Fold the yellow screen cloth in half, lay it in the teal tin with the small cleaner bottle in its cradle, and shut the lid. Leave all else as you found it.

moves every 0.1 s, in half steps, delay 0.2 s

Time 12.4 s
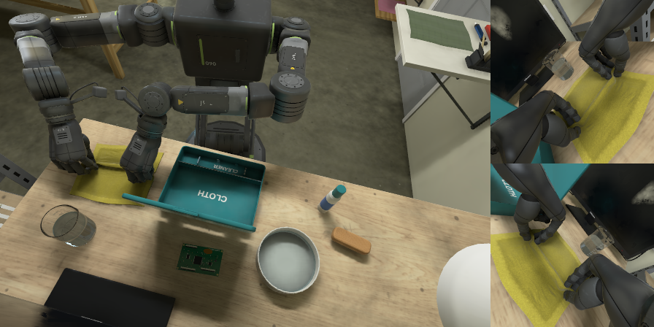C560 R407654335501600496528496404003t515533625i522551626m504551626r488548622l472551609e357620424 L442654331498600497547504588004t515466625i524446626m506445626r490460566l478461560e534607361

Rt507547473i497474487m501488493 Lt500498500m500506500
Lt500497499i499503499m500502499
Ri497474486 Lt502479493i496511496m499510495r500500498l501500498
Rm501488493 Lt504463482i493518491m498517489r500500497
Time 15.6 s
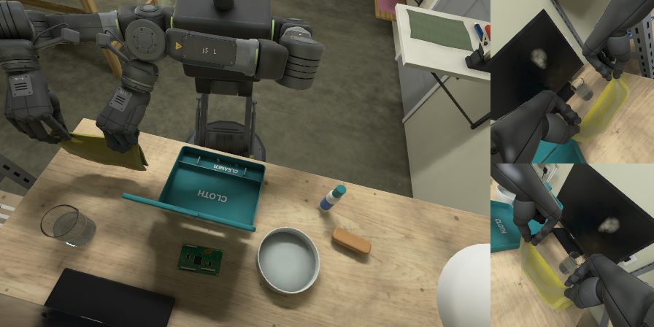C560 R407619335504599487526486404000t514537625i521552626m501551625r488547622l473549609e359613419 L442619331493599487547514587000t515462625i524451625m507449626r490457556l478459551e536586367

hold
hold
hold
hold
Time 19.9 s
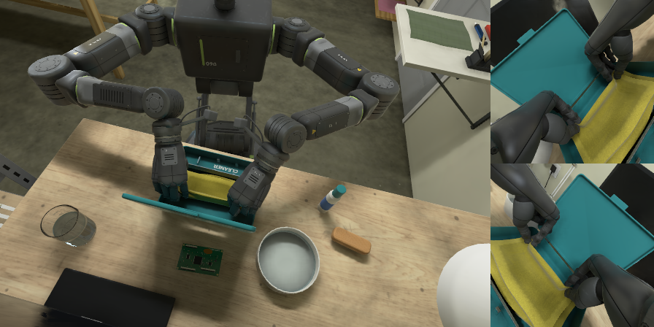C560 R472647314503598480515479403000t514537625i521552626m501551625r488547622l473549609e392616375 L506647306488598484557520580000t515462625i524451625m507449626r490457556l478459551e594612373

hold
Rt506541477i497476488m503490494r500501500l499502500 L500496503t506461478i493519490m498518488
R498496501t503522490i499491495m503499497r499508500l500506500 Lt503482491i498503497m499503495r500500503l500501501
R498494501t501499498i500510500m502510500r500516500l499516501 L500494503t501508499i501484500m500485499r500502505l501502506
R498490501t501490500i499513500m501513500r500517500l500517500 L500490503t500518500i500479501m500480500r500503509l501502505
R501476504t501488500i499515499m501514500l500512500 L500476503t500523501i501477499m500478500e497484500
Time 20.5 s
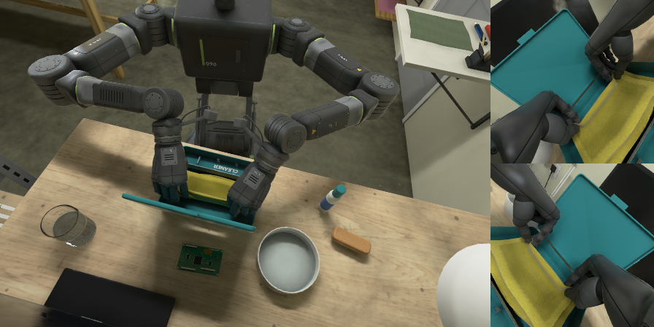C560 R472647314503598480515479403001t515537624i522553626m503553625r487551622l472553609e392616375 L506647306488598484557520580000t515461624i524449625m506447625r490457557l478459552e593612373

R501460507t500489501i499509499m501508500r500506500l501506499 L501460504t500515501i498486499m500488500l500500502
R499438514t500496500i500503499 L504438510t500505500i499495499m500496500r500500502l500500502
R493426522m500500501 L513426518
R474424537501500502500t500501500l500501500 L532418525501498507500i500501501m500501501l501500502
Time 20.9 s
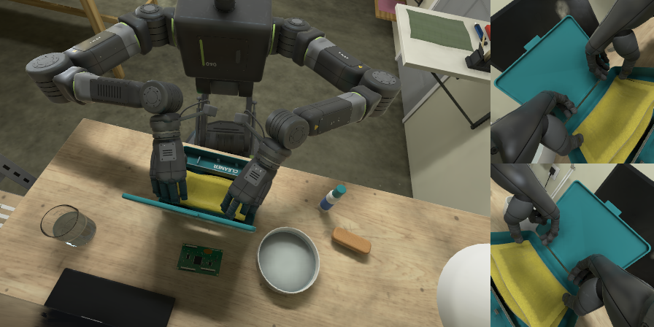C560 R472642315503598480515479403026t515527624i520568625m504567625r487566622l473568609e392614375 L506642306488598484557520580040t515481624i524425625m506425625r490460565l478461557e593609373

R453432549504502502500 L553420528503494513500m500501500
R427446556510502502500m500499500 L568428520507490523500e554490546
R410460552513502502500 L573436513509486532500i500501500l500500501
R399466549514502501500 L576444508510484536500
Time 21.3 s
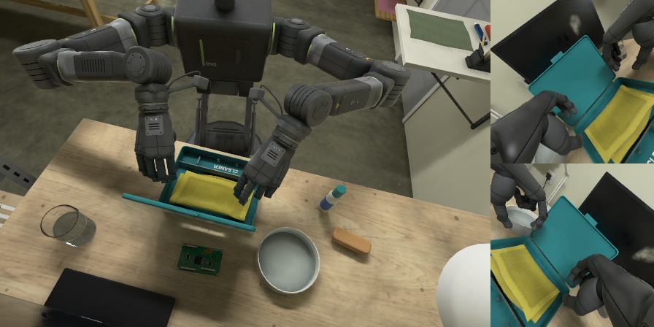C560 R465628322502598481514481403025t515527624i521567625m504567626r487567622l473569609e389607378 L513626311482597484553523582039t515480624i524426626m506426625r490460566l479461559e598605378

R399468549514502501500 L576448508510486536500
R405470549513502502500e446490566 L578456506512486535500
R416474544513502502500 L576462508511486533500
R437480531510502502500 L577470509509484535500
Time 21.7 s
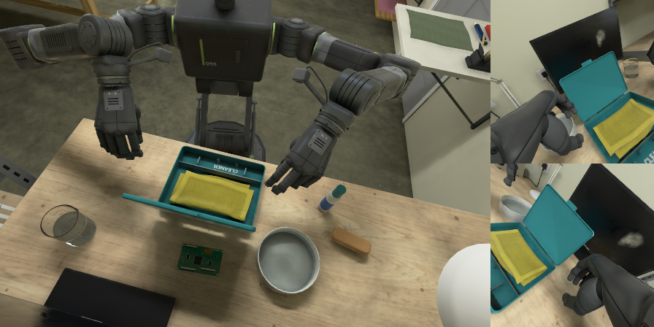C560 R445621333501600490513490401024t515527624i521567625m504566625r487567622l473569609e376606391 L528615312460591488538528588038t515480624i524427625m506426625r490460566l478461560e609607388

R459486520507502502500 L576478508510484536500
R481492509 L578486506510484536500
L579490508510486536500
L577496509510486536500
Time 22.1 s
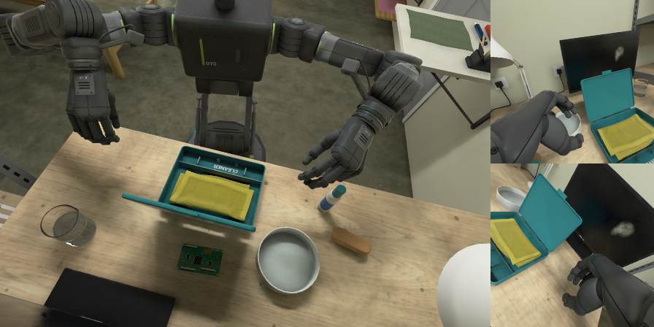C560 R433618339500600496512496401024t515527624i521567625m504566625r487567622l473569609e369605400 L543609314440579489521529593038t515480624i524427625m506426625r490460566l478461560e618611398

R500498503 L573496510512486535500
L573500510511484533500
L573506510509484535500
L573514510509484535500
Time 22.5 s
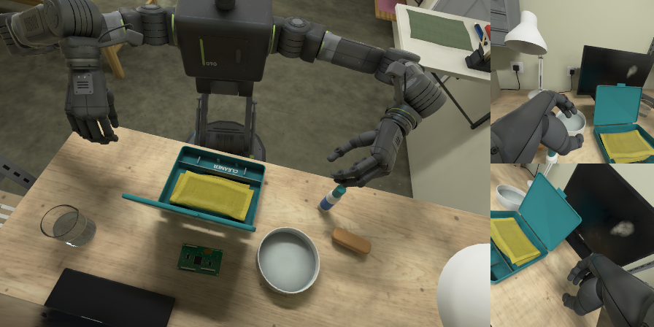C560 R433618339500600497512497401024t515527624i521567625m504566625r487567622l473569609e369605400 L558608315423563487504525597038t515480624i524427625m506426625r490460566l478461560e624616409

L572520509510486536500
L575528509510486536500
L573538510510486536500
L570546510512484535500
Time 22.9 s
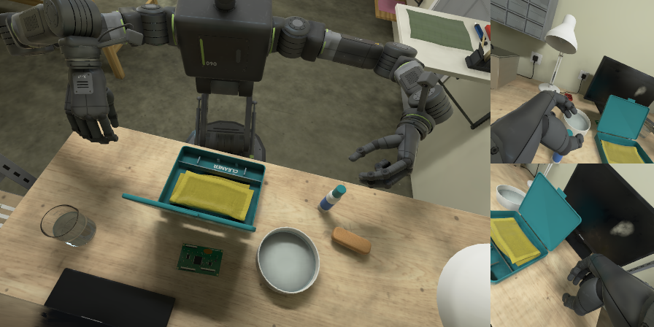C560 R433618339500600496512497401024t515527624i521567625m504566625r487567622l473569609e369605400 L572611316412543482488517598038t515480624i524427625m506426625r490460566l478461560e628619420

L565548510511486533500
L539534505506490522500
L511520501502494511500
L493512498502498506500
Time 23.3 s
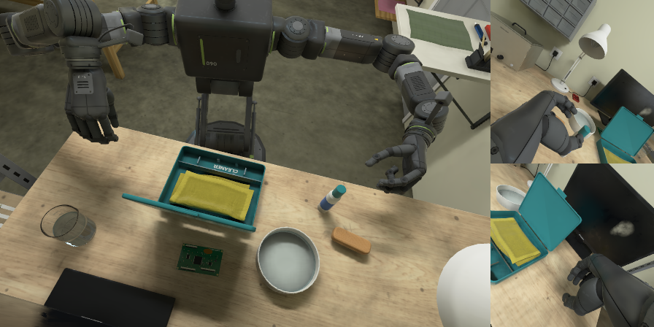C560 R433618339500600496512497401024t515527624i521567625m504566625r487567622l473569609e369605400 L587620318406523475476505597038t515480624i524427625m506426625r490460566l478461560e629620430

L492510499502498506500
L492510499501498504500
L494510500501498504500
L493510498501498504500
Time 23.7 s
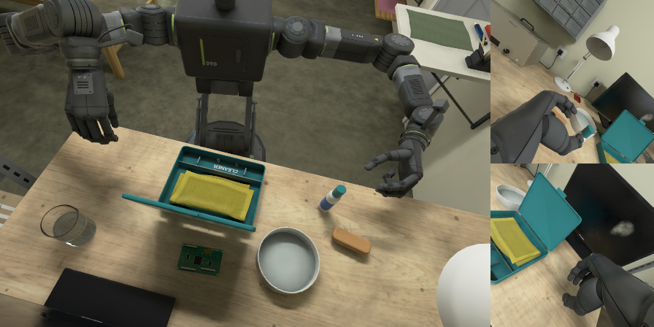C560 R433618339500600497512497401024t515527624i521567625m504566625r487567622l473569609e369605400 L586622317406519473473503596038t515480624i524427625m506426625r490460566l478461560e630620431

L492510499501498504500
L492510499501498504500e499508498
L489510499501498504500e497512497
L479512494
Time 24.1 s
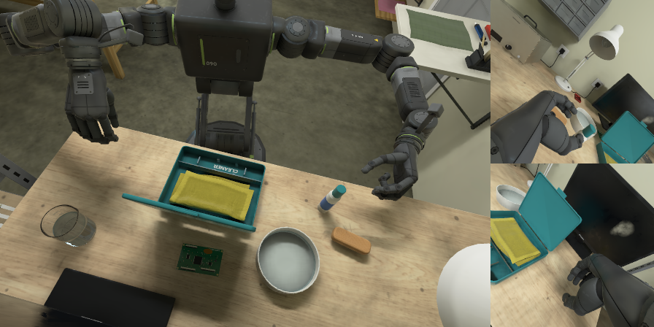C560 R433618339500600496512497401024t515527624i521567625m504566625r487567622l473569609e369605400 L585625316405516472472501596038t515480624i524427625m506426625r490460566l478461560e630620431

L476506494
L485500498
L494498502
hold
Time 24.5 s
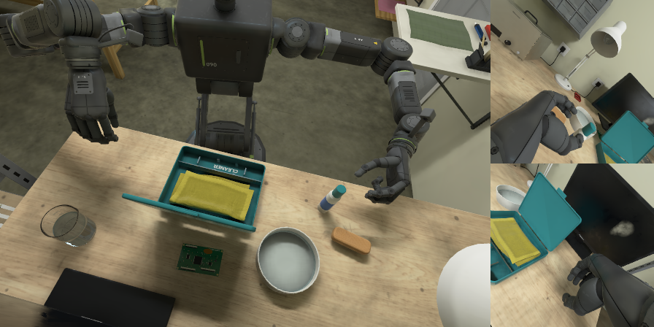C560 R433618339500600496512496401024t515527624i521567625m504566625r487567622l473569609e369605400 L582627315405515471471500596038t515480624i524427625m506426625r490460566l478461560e629623430

hold
Le497508500
hold
L489500499
L476496494498502501500
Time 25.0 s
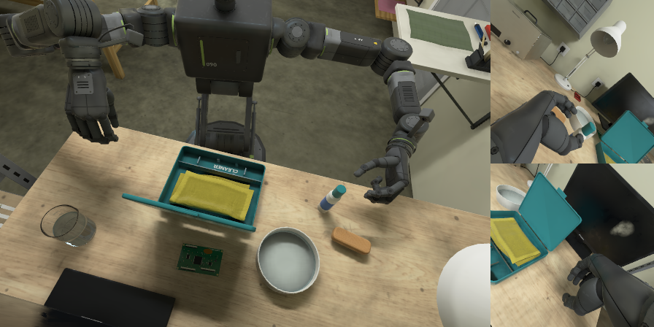C560 R433618339500600496512497401024t515527624i521567625m504566625r487567622l473569609e369605400 L582627315405514471471500596038t515480624i524427625m506426625r490460566l478461560e629623430

L462502490
L453502488
L453504488e494520481
L457502490e493520480
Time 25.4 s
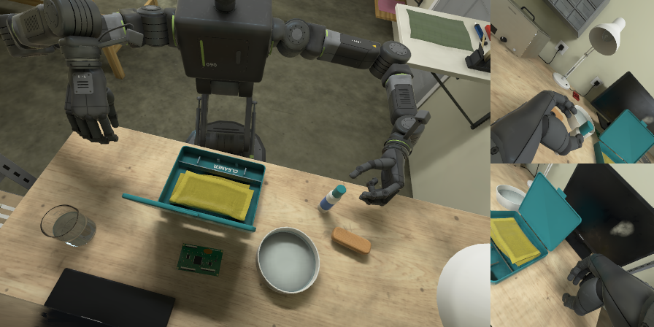C560 R433618339500600496512496401024t515527624i521567625m504566625r487567622l473569609e369605400 L578628314405514472472500596038t515480624i524427625m506426625r490460566l478461560e629625428

L465502493
L471502494
L480500496
hold
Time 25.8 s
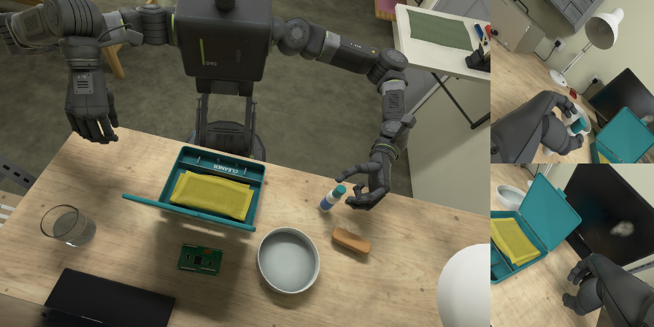C560 R433618339500600496512497401024t515527624i521567625m504566625r487567622l473569609e369605400 L569629311405514472472500596038t515480624i524427625m506426625r490460566l478461560e628629424

hold
hold
L500498503
hold
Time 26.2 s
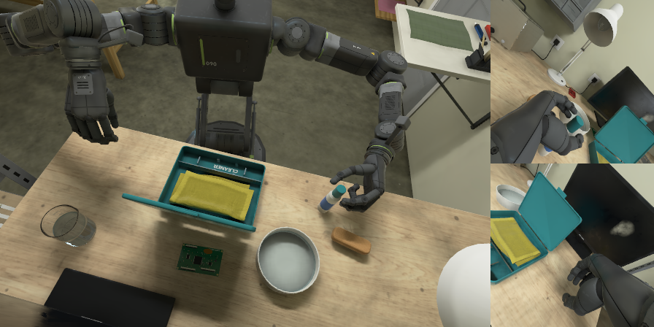C560 R433618339500600497512497401024t515527624i521567625m504566625r487567622l473569609e369605400 L567629311405514472472500596038t515480624i524427625m506426625r490460566l478461560e627629422

hold
hold
L497498503
hold
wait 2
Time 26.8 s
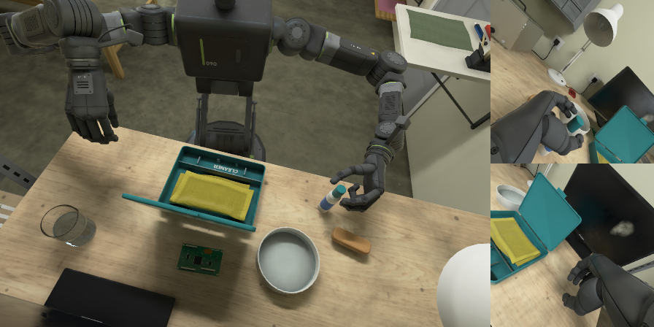C560 R433618339500600496512497401024t515527624i521567625m504566625r487567622l473569609e369605400 L567629311405514472472500596038t515480624i524427625m506426625r490460566l478461560e627629422

L501498502t500496500i500505500m500505500
hold
Lt500496500i500505500
L500496503t500496500i500506500m500505500
Li500505500
Lt500497500i500506500m500505500
